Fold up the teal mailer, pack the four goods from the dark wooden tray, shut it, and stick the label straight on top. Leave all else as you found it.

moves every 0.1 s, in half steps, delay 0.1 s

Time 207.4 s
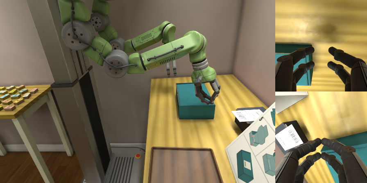C526 R564597410531595491414532541000t518494647i518508647m482506648r482493648e469549417 L538597499508600499514500599030t518523647i518477646m482477646r482523646e459552514

R522498430475434489500t500517491i500477487r500523487
R513498459485460493500t500510496i500486494m500485493r500514494
Rt500503499i500496498m500495498r500504498
Rt500502499i500496498m500496498
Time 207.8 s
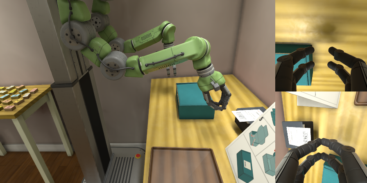C526 R568597398540591492408540502000t518495646i518506647m482505647r482494647e468550413 L538597499508600499514500599030t518523647i518477646m482477646r482523646e459552514

Ri500496498r500504498
hold
hold
R511508496500498500500
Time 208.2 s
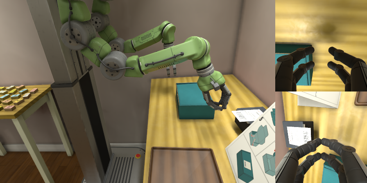C526 R568597398540591491409540502000t518495647i518507647m482505647r482493647e467550413 L538597500508600499514500599030t518523647i518477646m482477646r482523646e459552514

R532524493500496500500r500504498
R546534492500496500500t500502498i500496498
R550536490500496500500m500496498
R536526494
